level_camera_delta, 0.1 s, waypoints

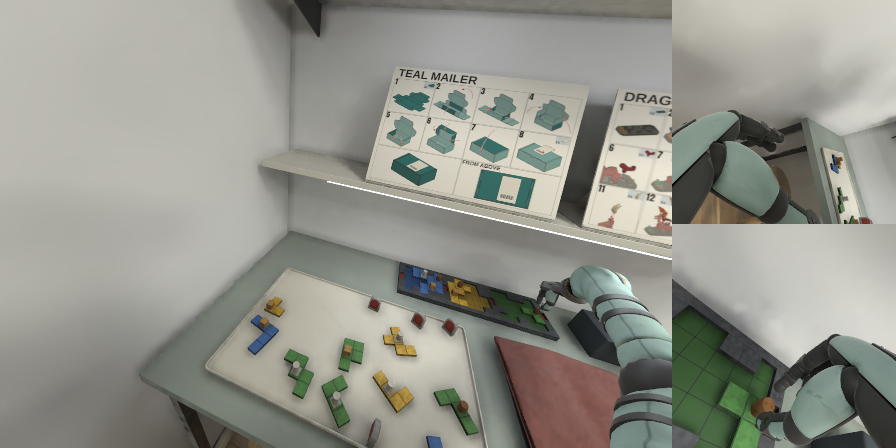R 687 472 475, 2 100 2, 50 -2 86, 14, tips 12 20 104, 13 57 106, 5 37 58. L -279 411 -208, 60 -15 78, 65 -47 -59, 81, tips 13 10 103, 18 -89 104, 3 -90 105. Base. Head -33 18. Camera 526, 6 49 87, 99 -12 0

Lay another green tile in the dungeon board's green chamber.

R477482493500478501501t500499500i499502500m500499503 L500500500500502501500 B500500500 E502501
